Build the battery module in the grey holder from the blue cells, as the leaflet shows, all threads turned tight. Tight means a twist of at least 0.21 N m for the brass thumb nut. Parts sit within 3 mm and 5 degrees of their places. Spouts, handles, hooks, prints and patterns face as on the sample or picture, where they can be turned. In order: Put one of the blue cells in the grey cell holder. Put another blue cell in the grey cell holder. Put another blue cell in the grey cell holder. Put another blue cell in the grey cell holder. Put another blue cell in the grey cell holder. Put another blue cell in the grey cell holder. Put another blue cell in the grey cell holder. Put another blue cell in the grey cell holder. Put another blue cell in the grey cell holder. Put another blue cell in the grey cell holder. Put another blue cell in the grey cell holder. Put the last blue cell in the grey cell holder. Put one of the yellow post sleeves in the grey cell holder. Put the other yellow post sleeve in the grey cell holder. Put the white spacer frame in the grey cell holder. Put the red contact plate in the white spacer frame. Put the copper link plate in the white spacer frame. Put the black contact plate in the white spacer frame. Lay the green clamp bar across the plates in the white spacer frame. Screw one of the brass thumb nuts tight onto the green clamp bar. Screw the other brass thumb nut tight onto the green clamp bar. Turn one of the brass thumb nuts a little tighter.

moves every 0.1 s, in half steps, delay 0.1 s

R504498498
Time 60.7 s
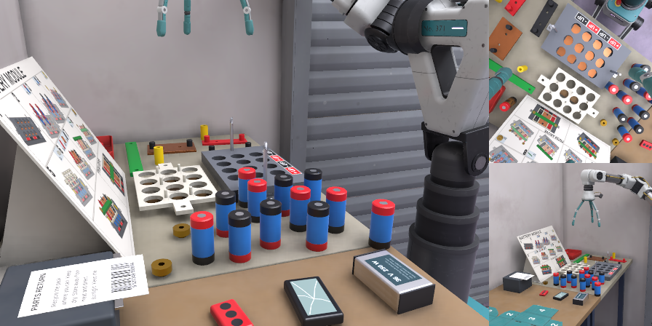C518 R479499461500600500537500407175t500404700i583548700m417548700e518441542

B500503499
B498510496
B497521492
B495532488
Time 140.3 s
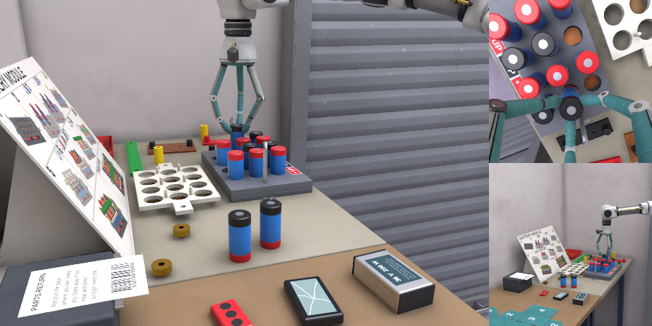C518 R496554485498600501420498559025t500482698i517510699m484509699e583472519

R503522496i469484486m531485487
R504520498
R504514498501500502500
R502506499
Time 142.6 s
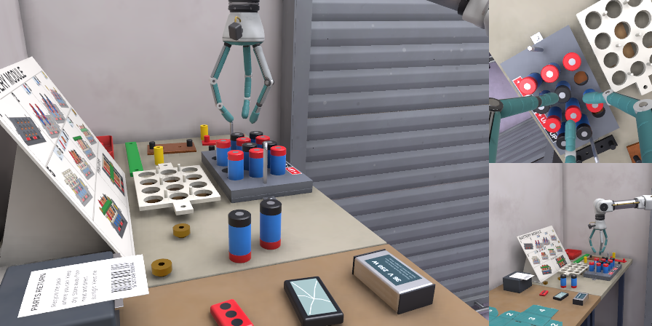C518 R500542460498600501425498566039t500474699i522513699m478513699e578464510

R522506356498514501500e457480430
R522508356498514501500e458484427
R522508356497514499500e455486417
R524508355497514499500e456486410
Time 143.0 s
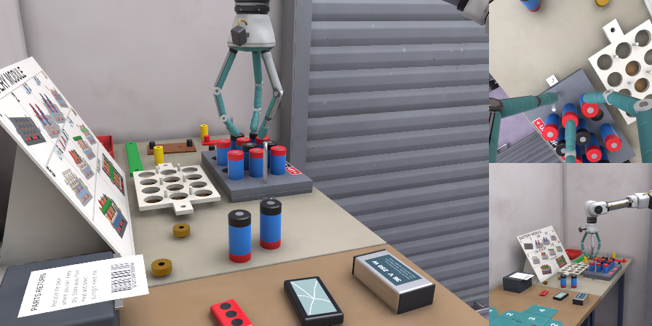C518 R503543436498600501431498572040t500473700i523513699m478513699e570460498

R522508356499514498500
R522508356498514501500
R521514358498512501500
R521528374497512499500e466510412
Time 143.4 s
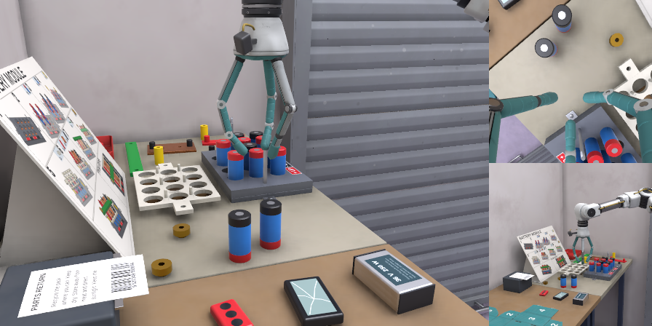C518 R507545412499600501437499577040t500473700i523513699m478513699e564457482

R518540396497510499500e470514421
R512542431
R508538462
R503522485
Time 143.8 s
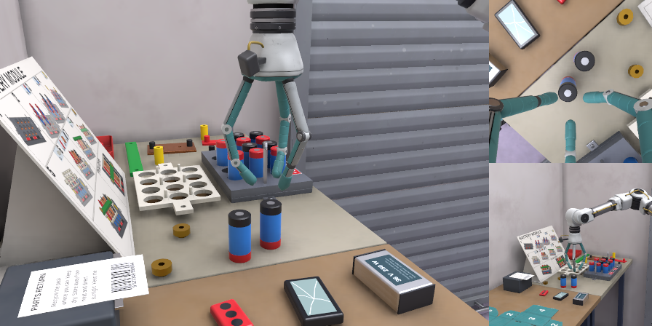C518 R510551393500600500441500581040t500473700i523513699m478513699e559458468

hold
R504502498
hold
hold
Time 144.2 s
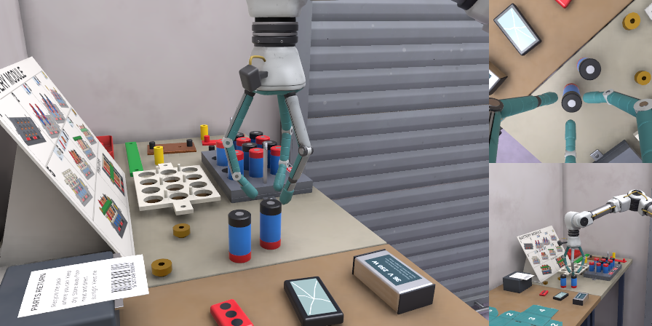C518 R510554391500600500442500581040t500473700i523513699m478513699e558459467

hold
R502510499
R503524501502500499500
R503534501
R503534501t500503500i498499501m501499501
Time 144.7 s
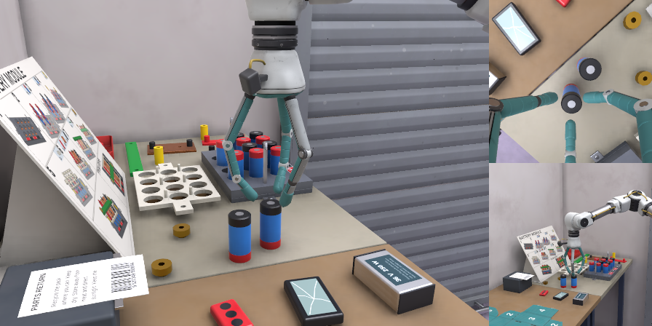C518 R510556391500600500442500581040t500473700i523513699m478513699e558460467

R502522499t500505500i496498501m503498501
R502512499t500505500i496498500m504498500
Rt500505500i495497500m505497500
Rt500504499i494496498m506497498
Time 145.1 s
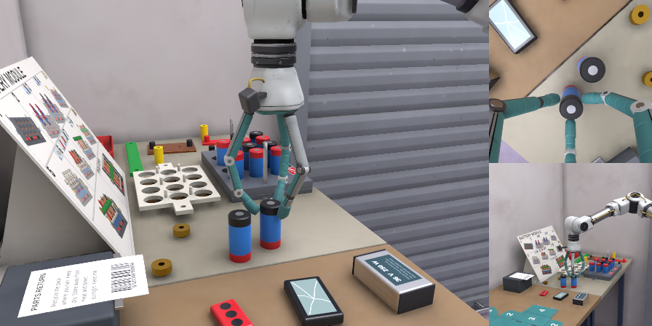C518 R510561392500600500442500581033t500478700i520512700m480512700e556463467

Rt500512496i484491495m515491495
R504496498t500517494i478487491m521488492
R504486498t500514495i481489492m518490493
R502470499t500512496i483489493m517491494
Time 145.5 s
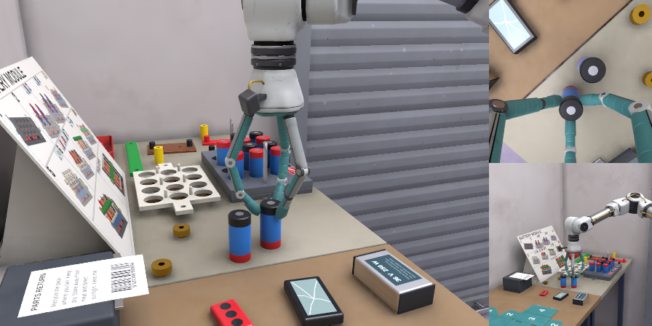C518 R510561392500600500442500581026t500481699i517511699m483510699e556463467

R500444504m516491494
R497418515e518466513
R492400540500498500500t500514496i481487493m519490493
R487396565500494500500t500516495i478486491m522488491
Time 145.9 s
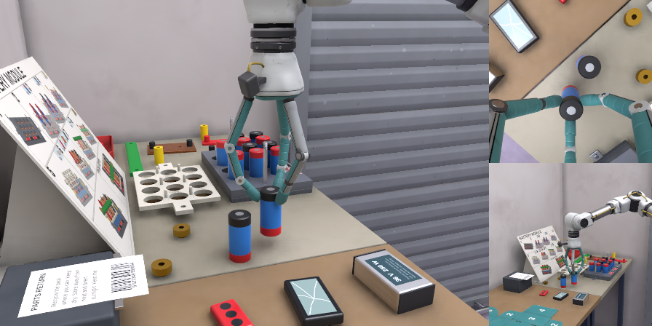C518 R509554393500600500442500581026t500481698i517511699m483510699e558460468

R479412594500492500500t500518494i475484490m524487490
R474432615500490500500t500519494i475484489m525486490e531490576
R470448626500488500500
R471456630502488499500t500518494m524487490
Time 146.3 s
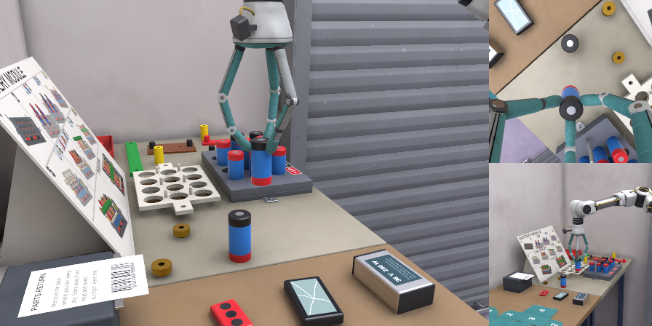C518 R506539406500600500439500579026t500481698i517511699m484509699e563455478

R471460630502488499500
R469462631503488501500e527512565
R469462631503488501500e529510560
R471464630503488501500e528510553
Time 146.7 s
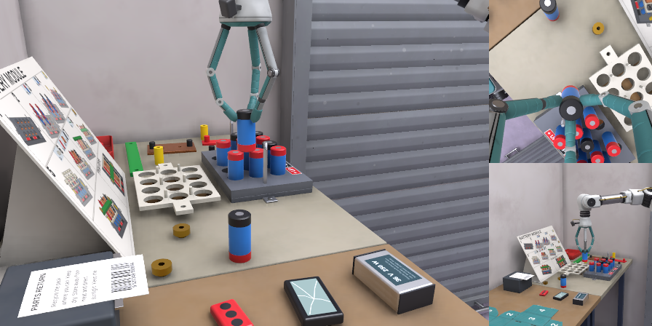C518 R500533429500600500433500574026t500481698i517510699m484509699e568456491

R470480626500488500500e521520550
R473506618500490500500e517526545
R480548596502492499500
R486582568502494499500
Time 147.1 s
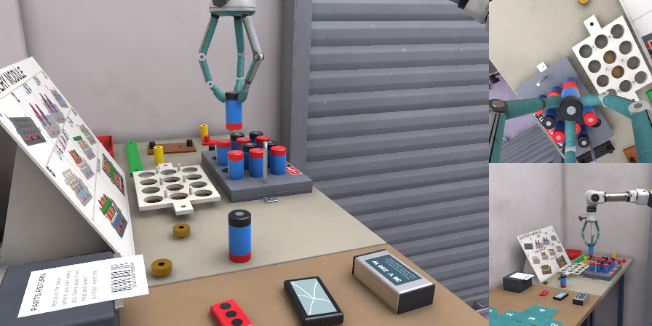C518 R494529450500600499428500569026t500481698i517510699m484509699e572459500

R493602535
R498602514501498502500
R501580502
R504554498e496520505
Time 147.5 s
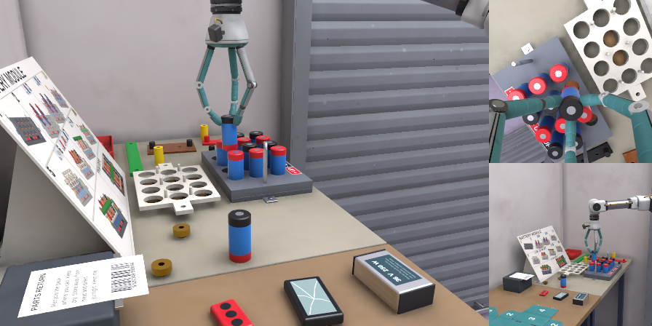C518 R492543459501600500426501568026t500481698i517510699m484509699e572466505

R504528498
hold
hold
hold
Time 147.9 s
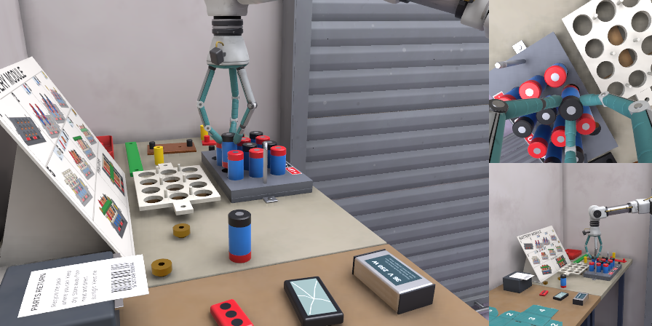C518 R492552460500600500426500567026t500481698i517510699m484509699e572469506

Ri476483489
hold
R501498497
R501500497
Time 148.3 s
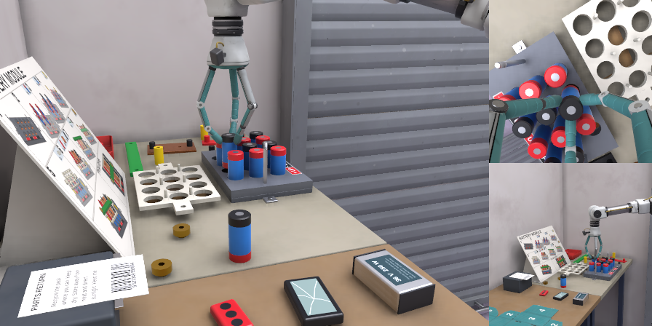C518 R492553460500600500426500567026t500481698i518510699m484510699e572469506

R501506497
R501510497
R502516499
R502520499
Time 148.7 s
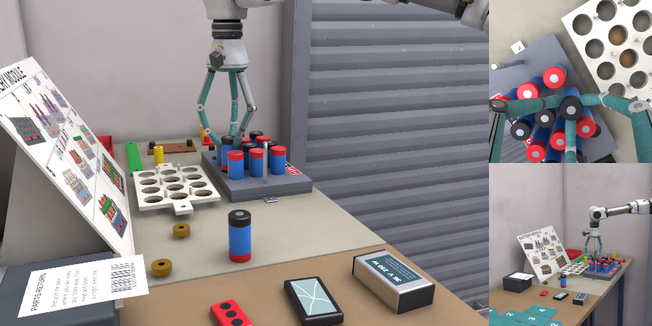C518 R492554460500600500426500567026t500481698i518510699m484510699e571469506

R502520499
R504518498
R504510498
R504504498
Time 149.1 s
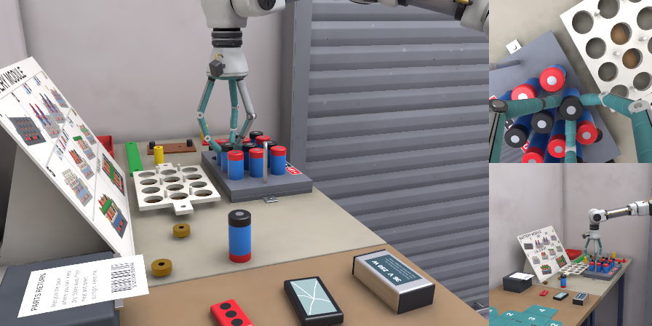C518 R492558460500600500426500568026t500481698i518510699m484510699e571471506

hold
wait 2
Rt500509498i487492496m512493496
Rt500500501i500500501m500500501
Rt500499500i501500500m499500500
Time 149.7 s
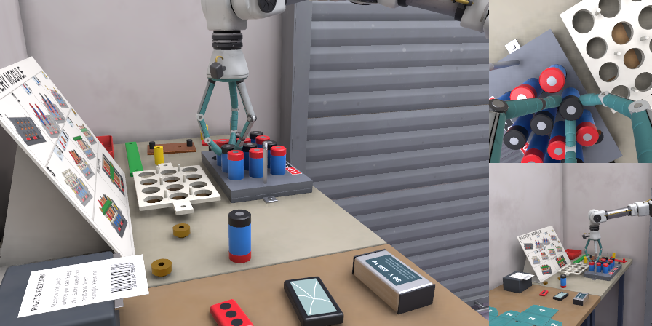C518 R492559460500600500426500568026t500481699i518510699m484510699e571471506

R504492498t500499500i501501500m499501500
R503482496t500498499i501501499m499501499
R502466495t500501499i499499499m501499499
R504438482t500497500i503501500m497502500
R506416463t500498500e498466479
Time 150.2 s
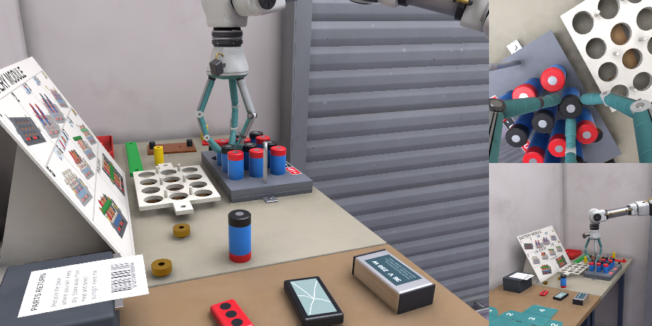C518 R492556459500600500426500568031t500478698i520511699m482511699e571471506

R507414427500498500500t500497500i503502500m496502500e488460459
R510432393500496500500t500498500m497501500e477462442
R511462366502494499500t500498501i501501500e463474424
R513486351502494499500t500498501e460484419
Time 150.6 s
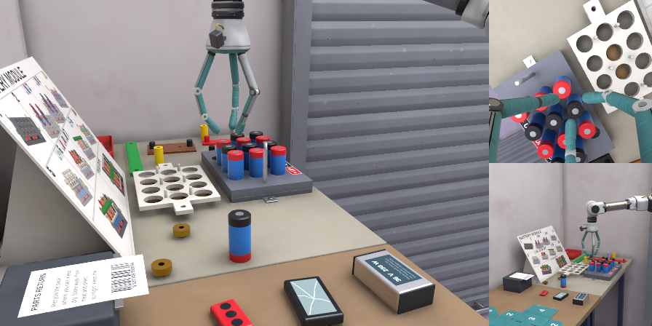C518 R493544450500600500426500567037t500475699i522513699m478513699e570464500

R515500346500494500500e458492414
R517508345500494500500e457498408
R515510346498494501500m499501501e459500404
R514512344498494501500e464502399
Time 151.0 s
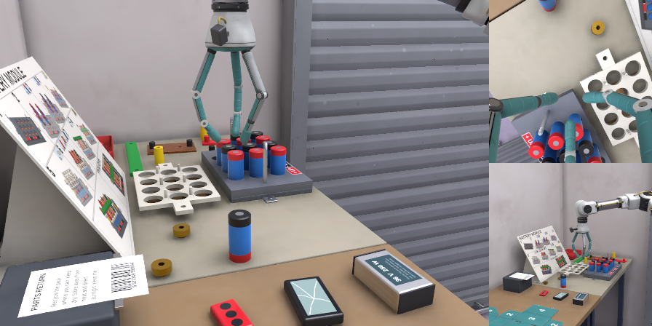C518 R495543425500600501423499564039t500474699i523513699m477513699e563461486

R515512346498494501500e465506394
R516516348500494500500e470512390
R514528362500494500500e472524398
R513540381e475530407
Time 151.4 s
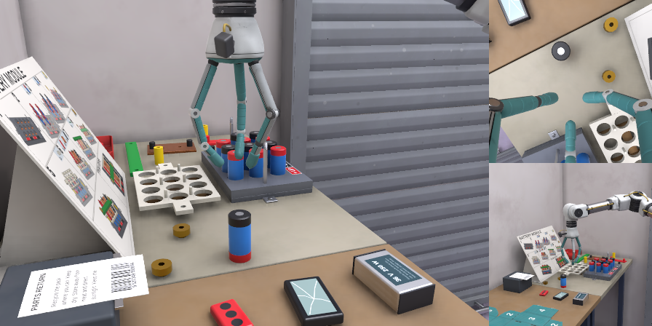C518 R497545399500600501421500561040t500474699i523513699m476514700e557461467

R510546418498496501500e481528438
R506540454
R504526482
hold
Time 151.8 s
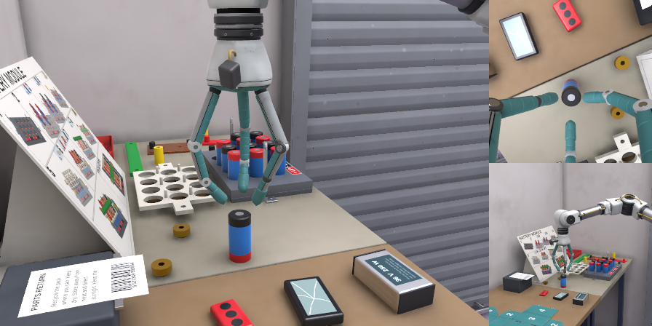C518 R498553383500600501420500559040t500474699i523513699m476514700e554465455

hold
hold
hold
R503512501
R501524502
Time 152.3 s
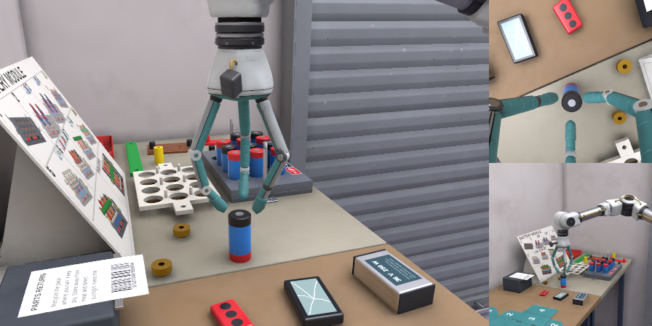C518 R498554382500600500419500559040t500474699i523513699m476514700e554466455

R500534500
R500534500t500503500i498499500m503498500
R504524498t500505500i496498500m505497500
R504512498t500505500i496498500m505497500
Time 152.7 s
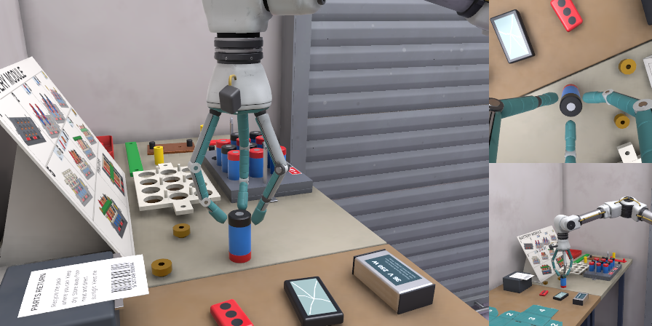C518 R498559383500600500419500559040t500474699i523513699m477513700e553468455

R504504498t500504500i496498500m505497500
Rt500504499i495497499m505497498
Rt500511497i486492496m514492495
R502496499t500515495i480488492m520488492
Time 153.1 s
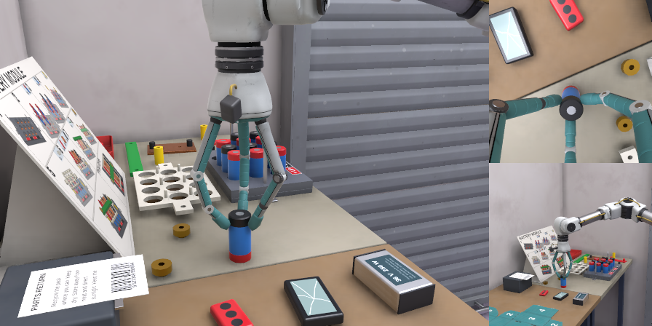C518 R498561383500600500419500559028t500480699i519511699m482510699e553469455

R502486499i481489493m519489493
R501470502t500513496m518490494
R500442513t500512496i483491494m517491494
R500420530e513466520
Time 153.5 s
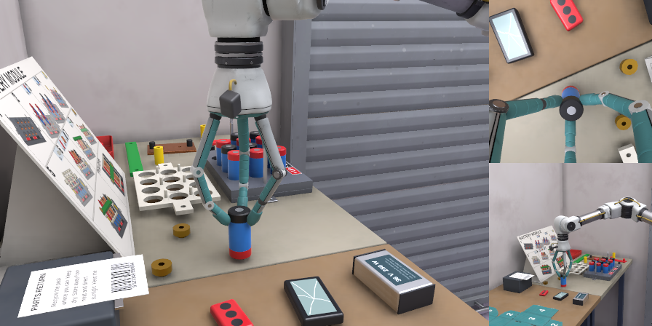C518 R498559383500600500419500559026t500481699i518510699m483510699e553469455

R496410561i482490493m518490493e517460541
R492414590t500514495i480488492m520489492e522464565
R489432614t500515495i478487491m522488491e524474582
R486448629t500516495i477487491
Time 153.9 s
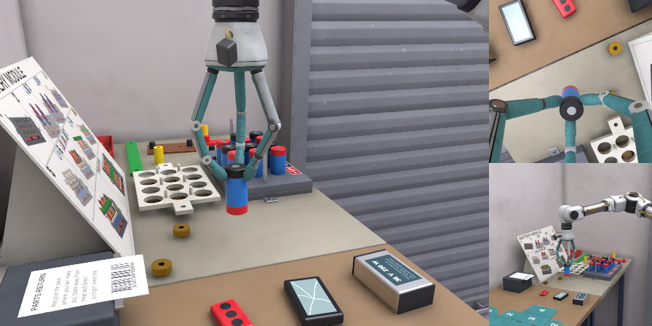C518 R497545394500600500419500559026t500482698i518510699m483510699e556462462

R485460636t500517495i476487490m524486490
R486464638i475486490
R486466638e529500582
R487466635e529500573
